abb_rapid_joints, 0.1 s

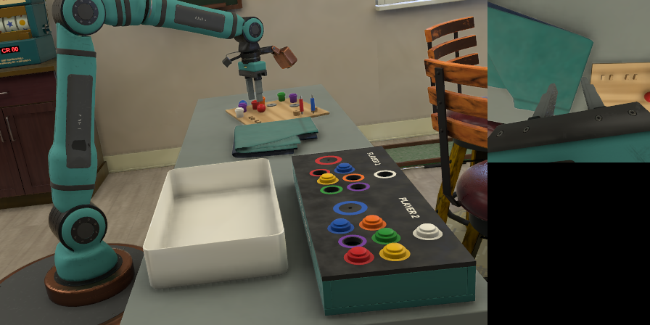R joints -24 8 100 -1 72 4, 669 275 871, 0 -1 -100, -35 94 -1, 44. Base. Camera 393 -1473 1238, 11 94 -32, 98 -16 -12
MoveAbsJ [-24.5,8.2,99.6,-0.6,72.3,4.5], vmax, fine, tool0;
g_MoveTo 44.0;
Set_base [0.0,0.0,0.0];

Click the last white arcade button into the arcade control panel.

MoveAbsJ [-30.5,10.9,96.2,-0.2,72.9,10.4], vmax, fine, tool0;
